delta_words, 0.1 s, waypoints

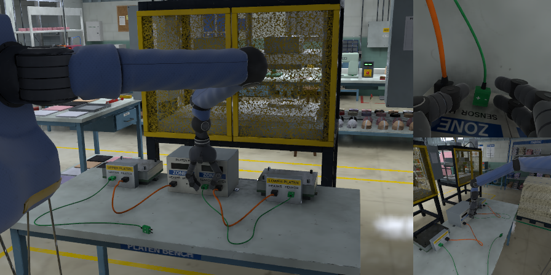R -26 641 1752, 2 99 11, -98 0 19, 36, tips 0 -30 176, 15 28 178, -15 29 178. Base. Camera 700, -1 24 97, 100 3 0

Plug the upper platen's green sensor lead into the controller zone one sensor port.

R left 3 up 24 near 8 open 1t500499500i500500500m500501500 B500500500
